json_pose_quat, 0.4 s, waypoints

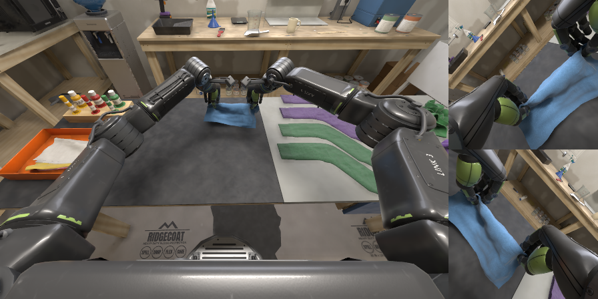R 660 -122 84, 1 2 -100, 96 29 1, 0, tips 15 44 122, 22 55 125, 4 54 124, -13 51 122, -27 53 110. L 675 42 81, 2 0 -100, -97 26 -1, 0, tips 16 -41 123, 21 -55 126, 4 -52 125, -13 -47 122, -28 -50 109. Base. Head 0 52. Camera 99 -1 495, 61 0 -79, 0 -100 0
{"right": {"position": [0.660, -0.122, 0.084], "rotation": [0.002, -0.597, -0.802, -0.009], "gripper": 0.000, "thumb": [0.015, 0.044, 0.122], "index": [0.022, 0.055, 0.125], "middle": [0.004, 0.054, 0.124], "ring": [-0.013, 0.051, 0.122], "little": [-0.027, 0.053, 0.110]}, "left": {"position": [0.675, 0.042, 0.081], "rotation": [0.006, -0.609, 0.793, -0.005], "gripper": 0.000, "thumb": [0.016, -0.041, 0.123], "index": [0.021, -0.055, 0.126], "middle": [0.004, -0.052, 0.125], "ring": [-0.013, -0.047, 0.122], "little": [-0.028, -0.050, 0.109]}, "base": [0.000, 0.000, 0.000], "head": [0.000, 0.909]}

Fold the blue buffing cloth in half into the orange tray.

{"right": {"position": [0.655, -0.124, 0.119], "rotation": [0.003, -0.590, -0.808, -0.009], "thumb": [0.017, 0.054, 0.118], "index": [0.021, 0.046, 0.122], "middle": [0.004, 0.053, 0.123], "little": [-0.027, 0.052, 0.110]}, "left": {"position": [0.663, 0.042, 0.115], "rotation": [0.006, -0.612, 0.791, -0.005], "thumb": [0.017, -0.054, 0.118], "index": [0.020, -0.045, 0.122], "middle": [0.004, -0.048, 0.123], "little": [-0.028, -0.051, 0.109]}, "head": [0.002, 0.909]}
